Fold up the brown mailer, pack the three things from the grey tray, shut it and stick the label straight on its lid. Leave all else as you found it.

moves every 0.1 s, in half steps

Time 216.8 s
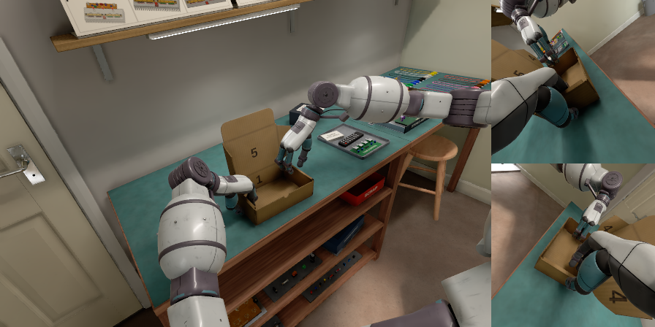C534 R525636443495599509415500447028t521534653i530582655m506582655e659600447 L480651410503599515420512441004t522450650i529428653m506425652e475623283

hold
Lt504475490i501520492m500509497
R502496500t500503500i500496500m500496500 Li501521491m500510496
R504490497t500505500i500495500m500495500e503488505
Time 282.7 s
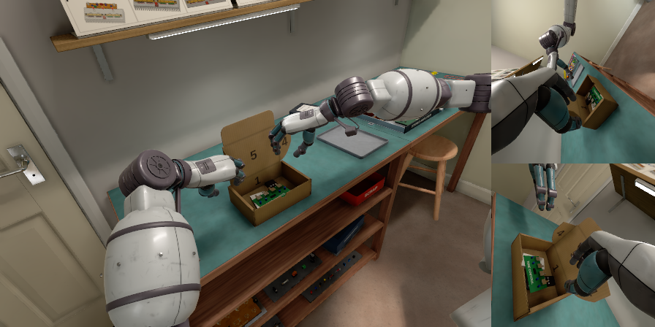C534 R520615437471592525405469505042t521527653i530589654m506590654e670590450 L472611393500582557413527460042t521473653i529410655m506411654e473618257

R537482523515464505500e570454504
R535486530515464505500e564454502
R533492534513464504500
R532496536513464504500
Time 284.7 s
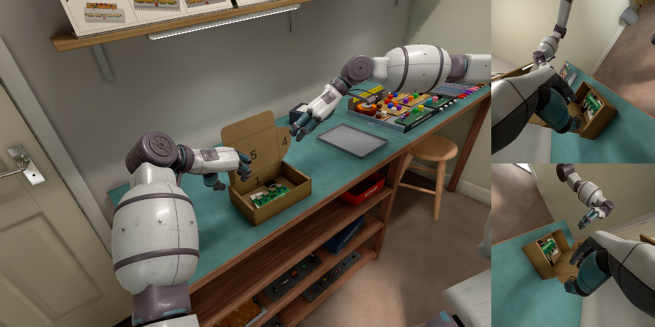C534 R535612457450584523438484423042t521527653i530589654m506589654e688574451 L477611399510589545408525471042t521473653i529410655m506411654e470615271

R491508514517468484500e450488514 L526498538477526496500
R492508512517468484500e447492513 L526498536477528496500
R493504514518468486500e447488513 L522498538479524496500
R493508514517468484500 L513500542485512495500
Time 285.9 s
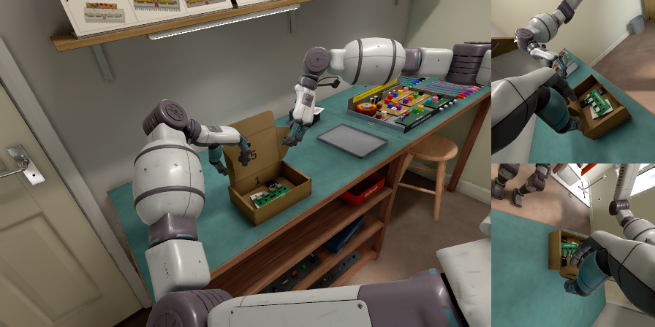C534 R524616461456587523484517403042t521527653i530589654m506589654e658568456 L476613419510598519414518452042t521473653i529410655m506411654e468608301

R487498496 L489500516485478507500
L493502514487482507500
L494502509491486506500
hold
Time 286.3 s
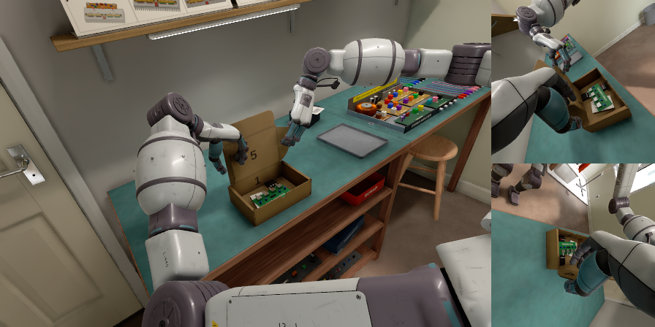C534 R523616461456587523482517403042t521527653i530589654m506589654e657569456 L474613422504599511420510441042t521473653i529410655m506411654e467605303

hold
hold
hold
R500500500 Lt501496500i500503500m500502500
Lt501493500i500506500m500505500
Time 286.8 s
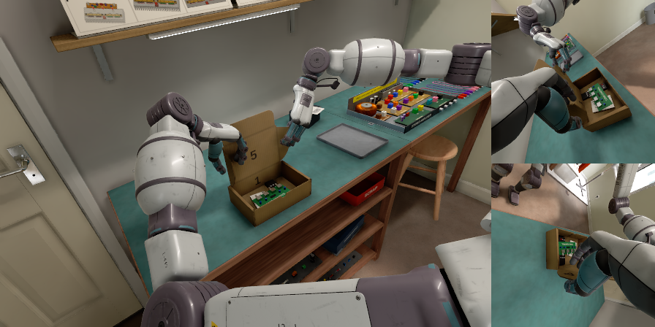C534 R523616461456587523482517403042t521527653i530589654m506589654e657569456 L474613421504599511420510440042t521473653i529410655m506411654e467605303

hold
Lt500495500i500506500m500505500
Lt500496500i500506500m500505500
Lt499496500i500506500m500505500
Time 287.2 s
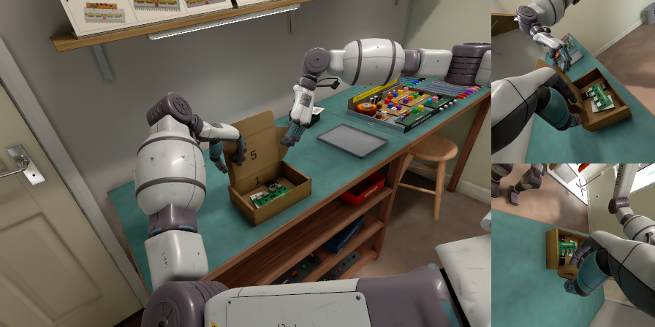C534 R523616461456587523482517403042t521527653i530589654m506589654e657569456 L474613421504599511420510441029t522466653i529417655m506416654e467605303

Lt500496500i500506500m500505500
Lt500496500i500506500m500505500
Lt500496500i500506500m500505500
Lt500496500i500506500m500505500
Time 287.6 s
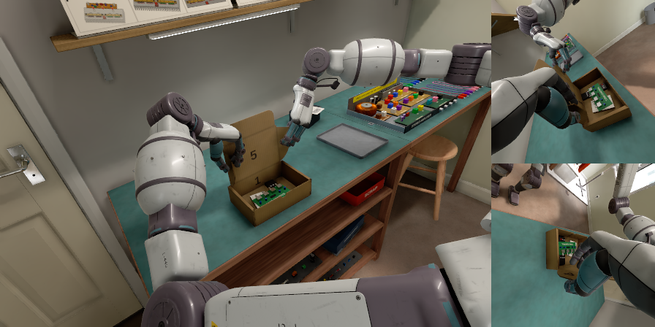C534 R523616461456587523482517403042t521527653i530589654m506589654e657569456 L474613421504599511420510441016t522461653i529426655m506423654e467605303

Lt500495500i500506500m500505500
Lt500495500i500506500m500505500
Lt500495500i500507500m500505500
Lt500495500m500505500
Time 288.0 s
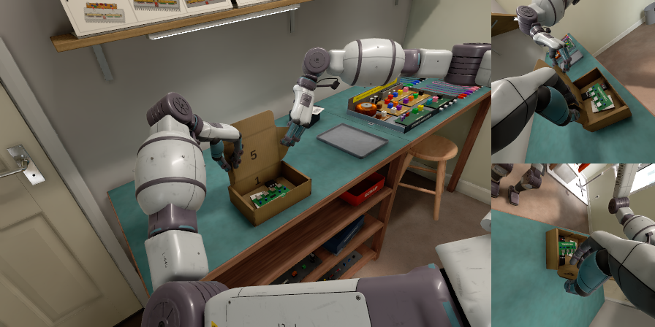C534 R523616461456587523482517403042t521527653i530589654m506589654e657569456 L474613421504599511420510441004t522456653i529433655m506430655e467605303

Lt500495500m500505500
Lt500498499i500504499m500501500
L500502500t501484494i500513495m500504497
Lt503472488i499521491m500508495
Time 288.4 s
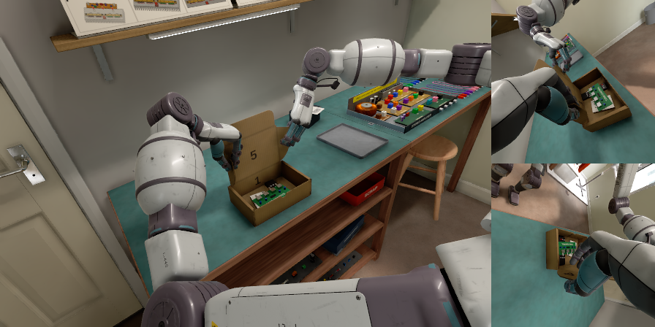C534 R523616461456587523482517403042t521527653i530589654m506589654e657569456 L474613421504599511420510441000t522453653i530436655m506432654e467605303

Lt504464484i499525488m500511494
hold
Lt504465484m501511495
hold
hold
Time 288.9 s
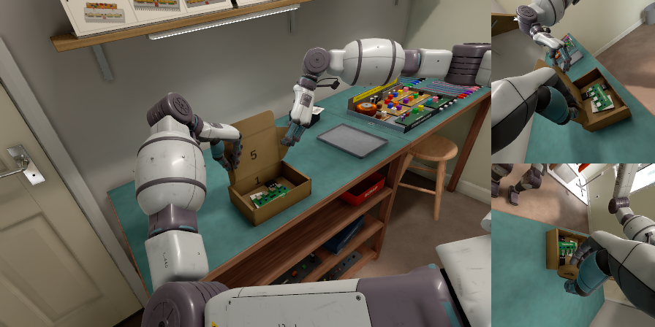C534 R523616461456587523482517403042t521527653i530589654m506589654e657569456 L474613421504599511420510441000t521452653i529437655m506433654e467605303

hold
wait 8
R500500498497506505500
R497498495494512509500
R497496495490520512500
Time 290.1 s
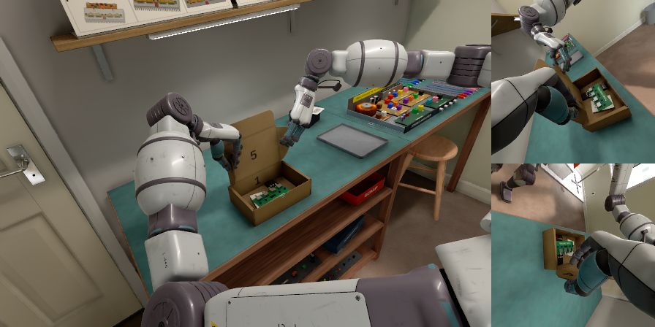C534 R522616460454586524476513404042t521527653i530589654m506589654e659570455 L474613421504599511420510441000t521452653i529437655m506433654e467605303

R495496493487524515500
R494496491485526517500
R494496491486528519500
R496494491485528517500e542516494
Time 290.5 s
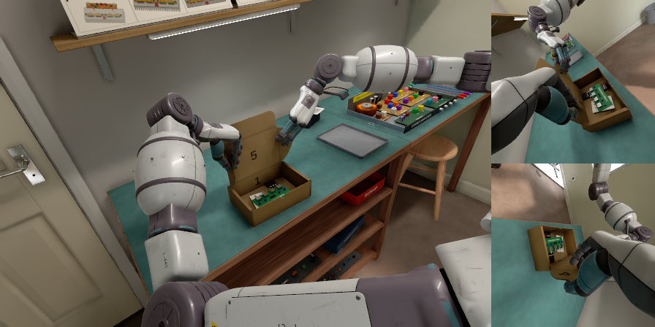C534 R521614459449582524456499410043t521526653i530589654m506590654e667575454 L474613421504599511420510441000t521452653i529437655m506433654e467605303

R498494492483526516500e538510494
R498492492482526512500e531510494
R498494490480526510500t500502499e529510494
R498492490478526511500m500499500
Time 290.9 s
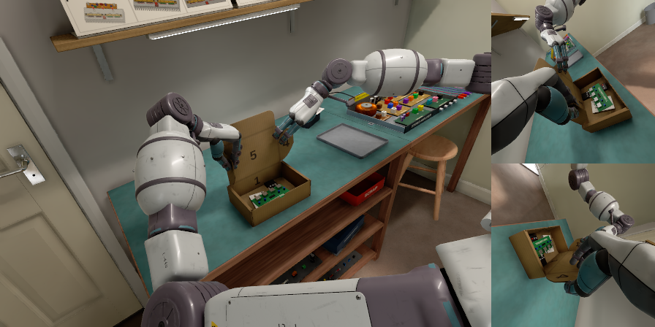C534 R520613457447582523441483421044t521525653i530589654m506590654e673576453 L474613421504599511420510440000t521452653i529436655m506433654e467605303

R500494490477526509500
R498492490479526506500t501502500
R496494489478526504500t501506500i500497500m500498500
R493494487476526503500t502510499i500494499m500497499
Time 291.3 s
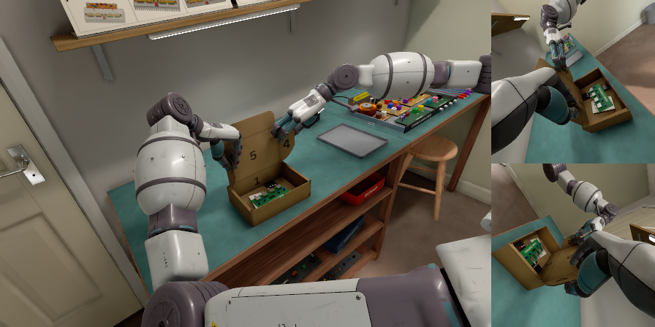C534 R520612454448583519428469438042t520526653i530588654m506589655e678577452 L474613421504599511420510440000t521452653i529436655m506434654e467605303

R493492487476526503500t502513498i500493499m500497499
R494494489482522502500t502508498i500497499
R496496493486516501500t501505499i500499500m500498500
R497498496492508500500t501502500i500501500
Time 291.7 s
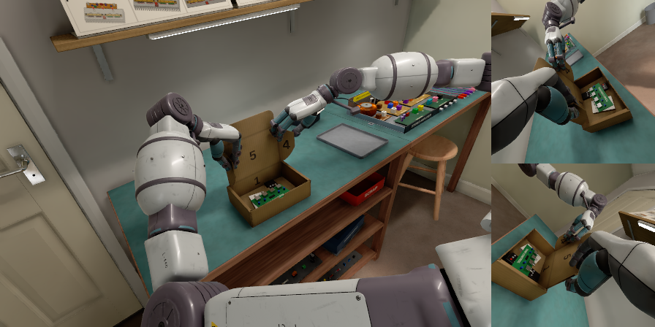C534 R519611452450585516420462453033t521531652i530583654m506587654e679575453 L474613421504599511420510440000t521452653i529436655m506434654e467605303

Rt500501501i500502501
Rt501500500m499500500
Ri500502501
R500500498t501501500
R500500498500502500500t501504500i500499500
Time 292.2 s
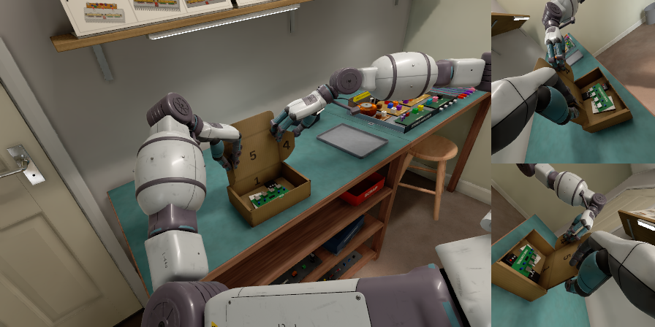C534 R519611452450585515420462453036t521529653i530586655m506586654e679575453 L474613421504599511420510440000t521452653i529436655m506434654e467605303

R498500498500502498500t502515497i500492498m500497499
R498500498497500495500t503527493i499484496m500493498
R495500497496500491500t504534489i499480494m500490497 L502500502
R495498495496500489500i500486495e481480506 L502500502500502500500
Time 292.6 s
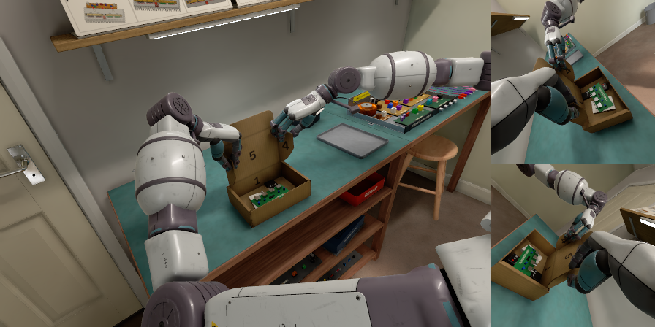C534 R519611452453587514419464454008t522547649i529571651m506580652e678574453 L474613421504599511420510440000t521453653i529436655m506435653e467605303

R495498493496500489500t503520493i500489497m500490498 L502500502t506465484i499526488m500507496
R495498495496498489500i500490497m501490498 L502500502
R495502495495498487500t502516494i500489496m501490498 L503502504500502500500
R493500495495500487500t502519493i500486495m501491498
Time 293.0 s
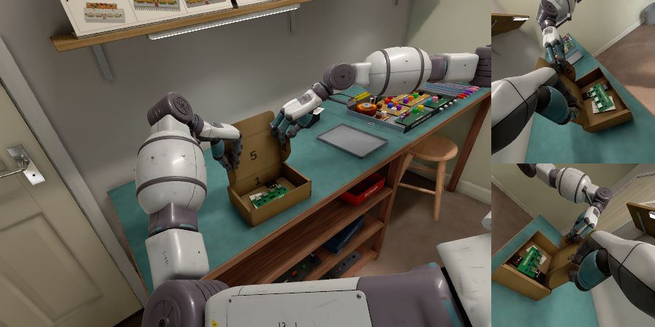C534 R518612450461591511416470454000t523551649i530568651m506574652e674571454 L475613422504599511420510441000t522453653i531436655m505435653e468604303

R493500495496500489500t501520492i500485494m500492498
R495500495496500489500t501521491 L502500502502502500500
R495500495495498487500t501523490i499483493m500493498
R493500493495498487500
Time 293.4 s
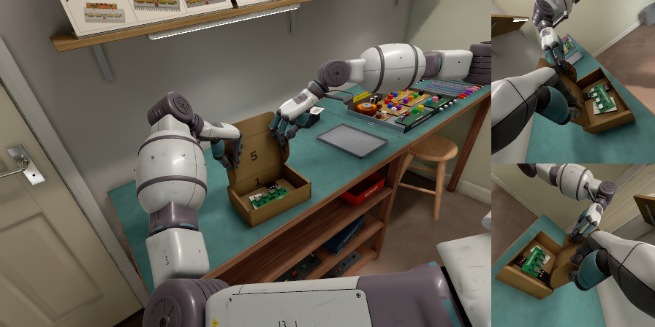C534 R518612449469595509414476455000t523551649i531568652m506570651e669569455 L475613422504599511419510442000t523453653i531436655m505435653e468605304

R493500493496498489500m500494499 L502500502500502500500
R493500493496500489500i498482492
R493502493495500487500 L503502504
R493502493493498487500 L503502504
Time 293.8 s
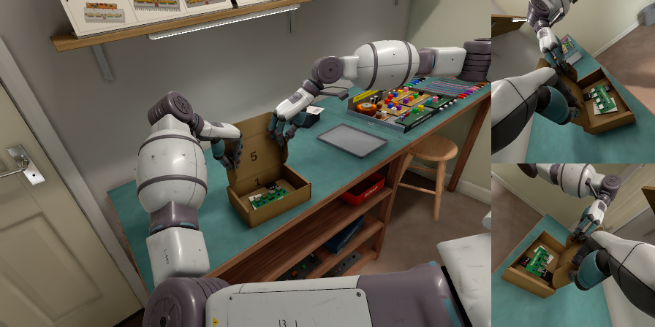C534 R517612448477597506412482455000t523551650i528568652m506568652e664566456 L475613422504599511419510442000t523453653i531436655m505436653e468604304

R493504493493498487500 L503500504502504502500
R493504493495498487500i502481491m500498499e474484503 Li497527486m501505497
R495504493496498489500
R495504495496498493500 L502500502
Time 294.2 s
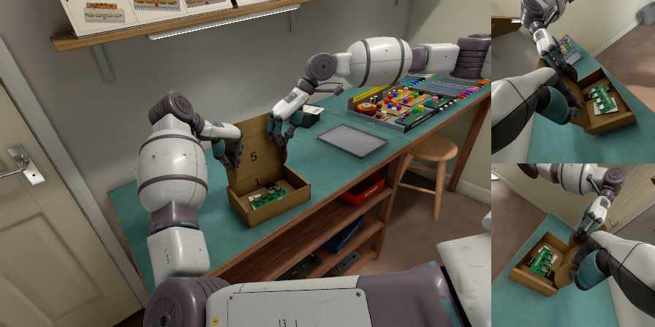C534 R517612447485599503412488455000t523551650i530568653m506567651e660564456 L475613423503599512418510443000t523453653i531436655m506437652e468605304

hold
hold
R497506496498500498500 Lt503465483m500503498
L502500502
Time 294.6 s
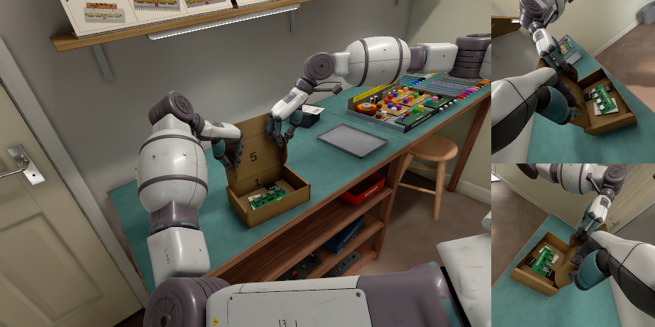C534 R517612447487599502411489455000t523551650i530568653m506567651e659564456 L475613423503599512418510443000t523453653i531435655m506437652e468605304

hold
Rt500524490m500499500 L502500502500504500500
R501504494502504500500 L499502494502508500500
R506504489507510503500 L495504487507512503500
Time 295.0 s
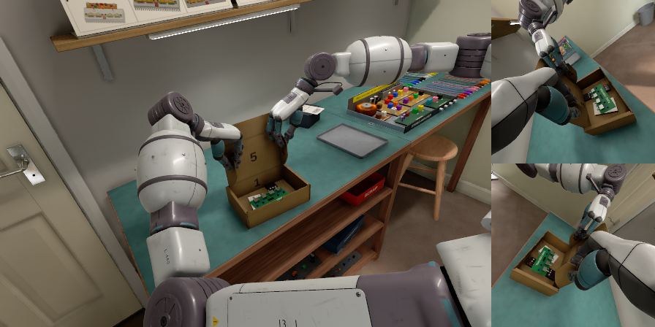C534 R517612447486599504410489457000t523551650i530568653m506568652e659563456 L475613422504599513417510445000t523452653i531435655m506436652e468605304

R512510477516508507500 L502512477516510509500
R516516466525504513500 L512518469525506513500
R518520460529500514500 L519524464532502516500e502534410
R518522460530500516500 L520526465532502516500e505532403
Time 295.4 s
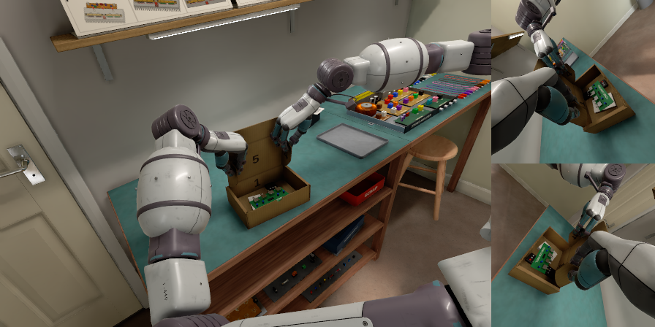C534 R520614441477595523410489458000t523551650i530568653m506569652e667561456 L477616416494595531414511450000t523452653i531435655m506436652e468610292

R517526462530498516500i499480490 L518528468532502516500
R515528464530498516500 L516530470532502516500
R516530466529500514500e523534493 L516534470532502516500
R514534467529500514500e521544492 L517536472532502516500t502466484i498529486m501504499
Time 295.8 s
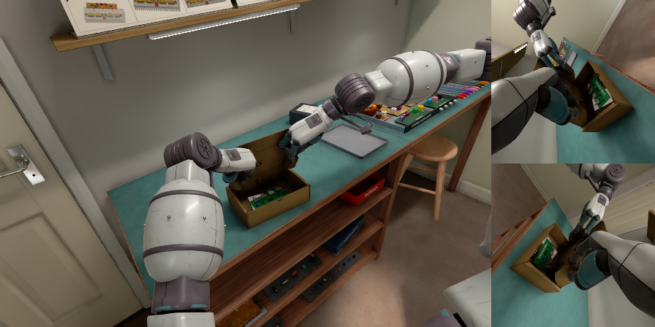C534 R524618436466584543411487455000t522550651i537565652m506569653e674566455 L479621411483584551413511453000t523452653i530435655m506436652e471616273

R512536469531498514500 L515538474531502514500
R511538471532498516500 L514540477531502514500
R509540474530500516500 L513540481532502516500
R507542476530500516500t503525489 L513542483532500516500
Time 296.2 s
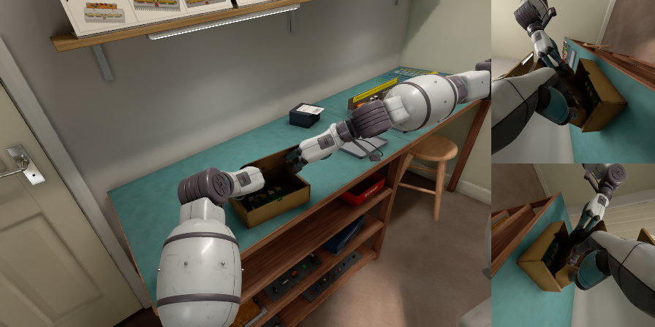C534 R526624431457567560413487452000t521550651i537565652m506569653e678580452 L481628407474568569411512456000t522452653i529435655m507436653e477623256

R506544480531500514500 L511544485532500516500
R507544482529500514500t504526488i492482490m501497499 L509544486532502516500m500503499
R503538485525500513500 L506538489526502515500
R502530489518498509500e508544480 L505532493518500511500
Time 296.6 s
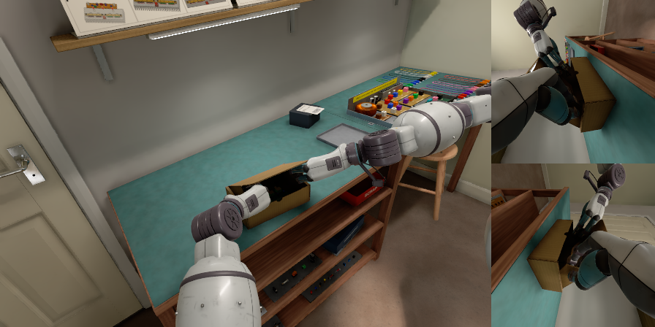C534 R527630428451550571414488450000t521550651i536565652m507569653e682596446 L482634405469551580410511458000t522452653i529435655m506436653e487630244

R501518494511498504500e502518491 L504518497511500506500
Rt505525489i493480490 L504510499
hold
hold
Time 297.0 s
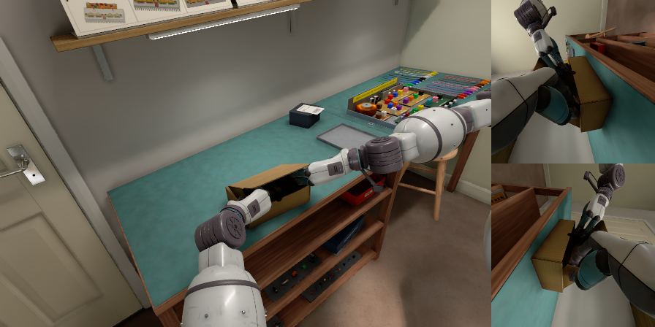C534 R528632427450546573415489449000t519550650i530566652m507570653e683598445 L482635404467545583410511458000t522452653i529435655m506436653e490632241

hold
R496502499t507519492i499485493m500498499 L502504500t503473489i500523490m500502499
R498504498t503507498i500495498m500499500 L500504498t501491497i500508497m500501500
R498506498t501500500i501500500m500501500 L497504496t500501500i501500500m500499500
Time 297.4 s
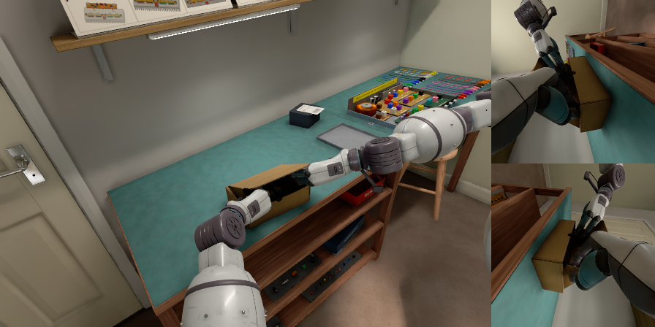C534 R528633427450546573415488449000t519549651i530567652m507570653e683598444 L482636404467546583410511458000t521453653i528434656m506435653e490632241

R500508498t501500500i501501500 L495502495i501499500
R502510500500502500500t501500500m500501500 L493500493t500501500m500499500
R502512500t501500500i500501500m500501500 L491500494i500500499m500499500
R502510500t501497500i500503500m500503500 L493500495500502500500t501503500i500498500m500497500
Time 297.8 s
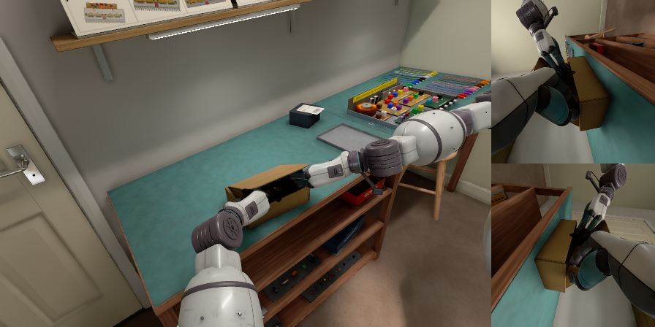C534 R528634427450546574414488450002t519548651i531569653m507572653e683600444 L481636403468546583410511459001t521455653i529433655m506433654e489631240

R503506495t501490500i500509500m500508500 L497498495t501507500i500492500m500493500
R511492482t502484501i499514501m500511500 L506486480t501511500i500487500m500487500
R522474467500500498500t502484502i499516502m499513501 L514472460498500500500t500511500i501487499m500487500
R540458455497500496500t501487502i499513502m499511501 L514458438496500499500t500511500i501488499m500488501
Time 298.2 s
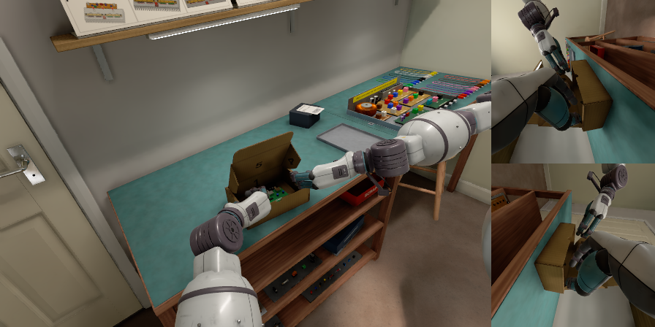C534 R531631422451547573414489449032t521532652i530584654m506584654e684600444 L482632397468547583409510459025t522466653i529420655m506420654e488628236

R558452456493500497500i500507501e533466503 L498454427493500495500t500510500i501490499m500490500
R575462487486500493500e566444503 L460466435484500491500i500492500m500493501
R582476520479500488500e588424501 L426482456477500488500t500503500
R559482531473502485500e564420505 L426492497473500487500e465478538
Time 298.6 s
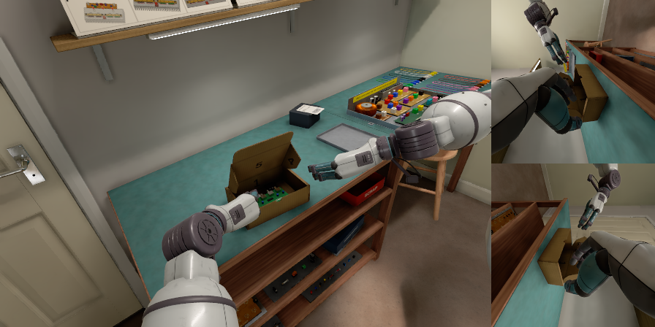C534 R545625419453555569414489450041t521527653i530589655m506589654e696589444 L476626385471556578410511458041t522474653i530411655m506412655e483615226

R529482523470502484500 L443494532469498486500e470518586
R507478517470500482500 L453494552467496486500e473536620
R500478512470500482500 L459494559467496486500e473526628
R498474509470500482500 L464494562466496484500e466502627
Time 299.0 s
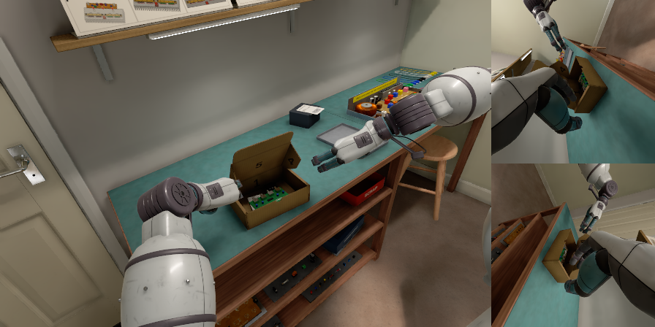C534 R549622423461573556412489453041t521527653i530589655m506589654e699575447 L465626393477575562412511454042t522473653i530411655m506411655e477620247

R498472509470500482500 L462492565466496484500
R496472509469500480500 L460492567467496486500
R496474511467500480500 L460494567467496486500
R494474509467500480500 L461494569464496485500
